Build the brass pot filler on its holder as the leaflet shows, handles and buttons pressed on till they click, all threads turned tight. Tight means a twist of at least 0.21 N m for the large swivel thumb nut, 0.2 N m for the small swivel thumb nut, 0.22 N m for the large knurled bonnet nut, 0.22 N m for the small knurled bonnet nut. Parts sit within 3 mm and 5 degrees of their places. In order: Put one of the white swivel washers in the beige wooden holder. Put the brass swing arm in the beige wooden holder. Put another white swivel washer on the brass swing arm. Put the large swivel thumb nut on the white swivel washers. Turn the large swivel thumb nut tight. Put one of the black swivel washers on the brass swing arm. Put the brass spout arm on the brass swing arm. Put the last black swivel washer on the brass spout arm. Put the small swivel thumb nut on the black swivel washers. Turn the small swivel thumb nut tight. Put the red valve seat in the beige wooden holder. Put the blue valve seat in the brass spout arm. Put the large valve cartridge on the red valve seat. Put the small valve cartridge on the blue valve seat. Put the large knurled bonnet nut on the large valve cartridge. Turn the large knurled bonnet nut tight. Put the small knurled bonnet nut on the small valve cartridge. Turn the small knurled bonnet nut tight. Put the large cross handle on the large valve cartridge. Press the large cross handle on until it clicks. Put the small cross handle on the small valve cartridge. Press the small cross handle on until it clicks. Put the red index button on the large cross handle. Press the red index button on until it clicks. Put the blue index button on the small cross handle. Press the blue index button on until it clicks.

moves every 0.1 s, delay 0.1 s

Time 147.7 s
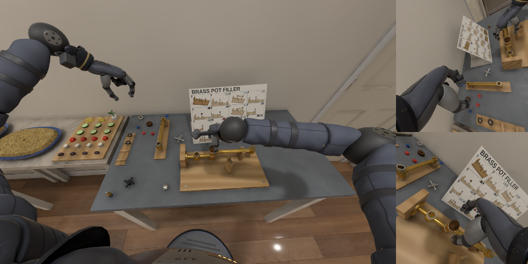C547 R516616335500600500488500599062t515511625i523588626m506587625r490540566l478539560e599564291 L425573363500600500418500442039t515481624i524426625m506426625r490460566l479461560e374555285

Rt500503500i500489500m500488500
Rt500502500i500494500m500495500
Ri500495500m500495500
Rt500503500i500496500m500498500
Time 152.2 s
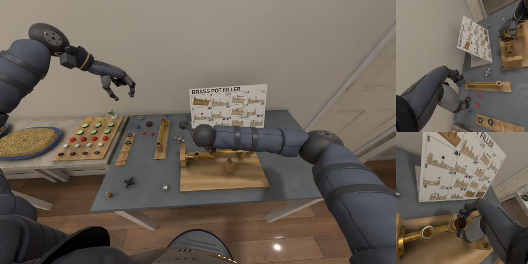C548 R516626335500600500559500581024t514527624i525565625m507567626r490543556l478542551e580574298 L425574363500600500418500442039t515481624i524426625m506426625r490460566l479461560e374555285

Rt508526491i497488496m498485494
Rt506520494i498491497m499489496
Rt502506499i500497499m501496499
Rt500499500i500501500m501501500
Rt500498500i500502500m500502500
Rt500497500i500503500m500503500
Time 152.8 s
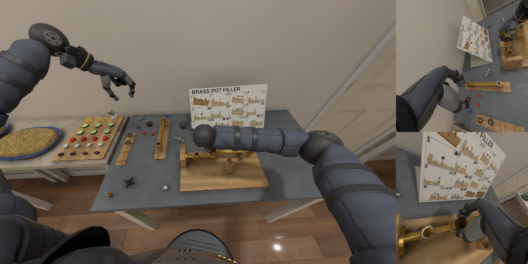C547 R516626335500600500559500581027t514526624i525566625m507569626r490543556l478542551e580574298 L425574363500600500418500442039t515481624i524426625m506426625r490460566l479461560e374555285

Rt500496500i500504500m500504500
Rt500495500i499506500r500498503l501498502
Rt501497500i499504500r500497504l501497503
Rm499500500r500499505l501498506
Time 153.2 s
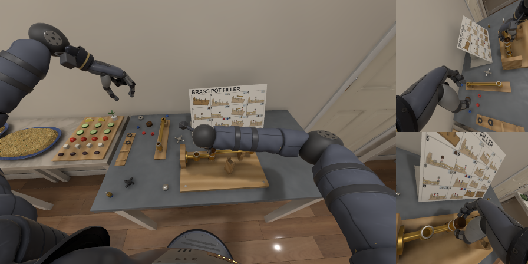C547 R516626335500600500559500581036t514522624i524572626m507573626r490542557l478541552e580574298 L425574363500600500418500442039t515481624i524426625m506426625r490460566l479461560e374555285

Rm499500499r500499503
R500500500500496500500r500500502l500500503
R500500500500477500500r500500502l500500502e519489496
R501500500500457500500r500500502l500500502
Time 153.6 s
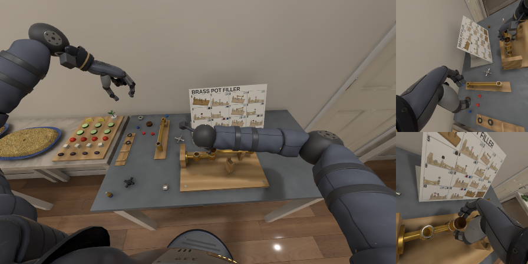C547 R516626335500600500553500585037t515521624i524573625m506573625r490540562l479539557e584572297 L425574363500600500418500442039t515481624i524426625m506426625r490460566l479461560e374555285

R502499499500448500500r500500502
R502499498500446500500r500500502l500500502e543484480
R501499499500445501500r500500502
R500499500500446501500t500504500i500495500m500496500r500500502e529475484
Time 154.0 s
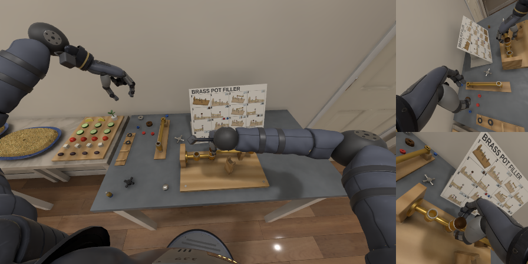C547 R516626335501600500479501598037t515521624i524573625m506573625r490541564l478539559e601566290 L425573363500600500418500442039t515481624i524426625m506426625r490460566l479461560e374555285

R500500500500455501500t500505500m500490500l501500500e515463493
R500498501500465501500t500505500i500495500m500494500e503458500 Le499499500
R500499500500470501500t500504500i500499500m500501500e495461503
R500499499500476501500t500504500e491468504
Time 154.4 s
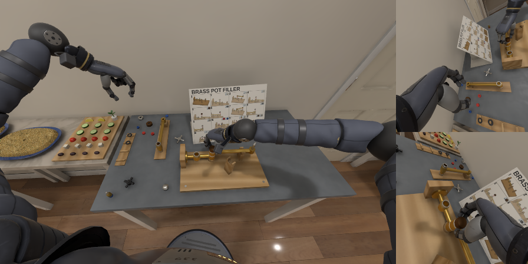C548 R516626335501600500426501567028t515525624i524568626m506568626r490541566l479539560e604550288 L425574363500600500418500442039t515481624i524426625m506426625r490460566l479461560e374555285

R501498500500487501500t500502499i500498499m500497499
Rt501512497i499492498m500491498r500500498l500500498
Rt501519494i499489497m500488496r500500497
Rt502522493i499489497m500488496l501500497
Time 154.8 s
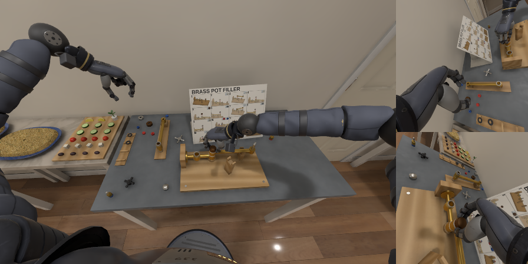C547 R517626335500600500415500553025t516527624i524567625m506568625r490541565l479539559e603546289 L425574363500600500418500442039t515481624i524426625m506426625r490460566l479461560e374555285

Rt502523492i498489497m499488496r500500497
R501500500500504500500i498489497r500500497l501501497
R500500500500514499500t501521493i498490497
R500500500500523499500t502523492i499488497m500487495r500500497l500500498
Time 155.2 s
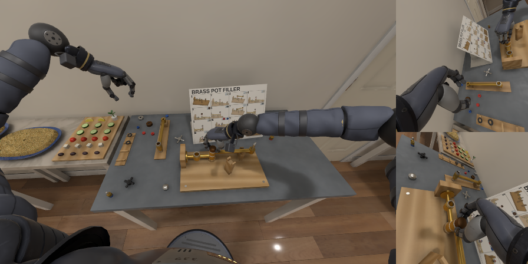C547 R517626335500600500418500557024t515529624i524566625m506568625r490540561l479540556e602545289 L425574363500600500418500442039t515481624i524426625m506426625r490460566l479461560e374555285

R500500500500527500500t504526490i498487496m500485494l500500498
R501500501500530500500t506530488i498487496m500483493r500501497l500500498
R501500501500540500500t509529489l500501498e490516508
R501500502500549500500t511529489m498482493l500501498
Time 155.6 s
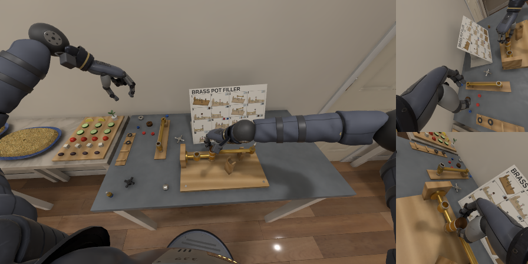C547 R516626335500600499449501586022t509529623i525564625m508569625r490541558l479540553e601551291 L425574363500600500418500442039t515481624i524426625m506426625r490460566l479461560e374555285

R502500502500554500500t514527490r499501498e468514519
R502500502500556499500t514526490i497490497m498483493l500501499
R502500501500556499500t518525491i497491497r500501499e454512520
R503499500500551499500t521524492i497493498m499484494r500501499
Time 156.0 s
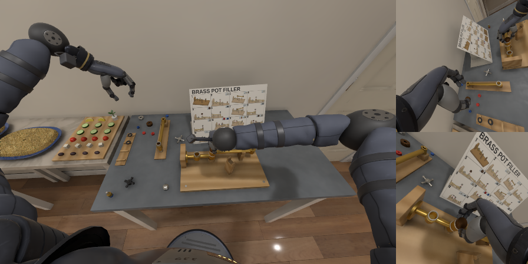C547 R516626335499600500525500597021t504530622i525562624m507569625r490542556l478541551e586557299 L425574363500600500418500442039t515481624i524426625m506426625r490460566l479461560e375555285

R500499499500531500500t522523492m499488495
R501500499499512499500t520522493i496491497m499488495
Rt518521493m500490496
Ri496488496m500493497
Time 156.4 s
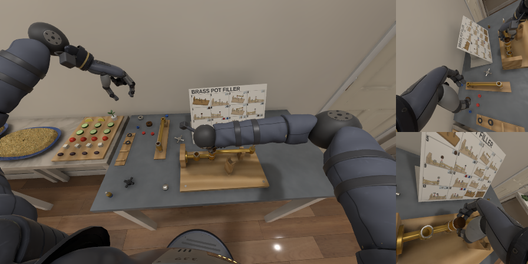C547 R517625335500600501559500581022t511529623i525566625m505564624r490543556l478542551e579560301 L425573363500600500418500442039t515481624i524426625m506426625r490460566l479461560e374555286

Ri497487496
hold
Rt512516495i498491497m500495498
Rt504505499i499497499m500498499
Rt500499500i500501500m500501500
